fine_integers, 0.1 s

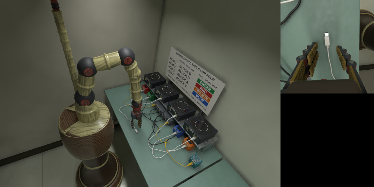R 405 -14 74, 1 -5 -100, -100 -6 0, 50. Base. Camera 124 -779 1164, 27 71 -65, 95 -30 7
40528,-1393,7410,22608,-21302,657,4981,0,0,0

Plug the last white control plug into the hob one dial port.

40506,-1583,6492,22694,-21196,657,2982,10,-2,0
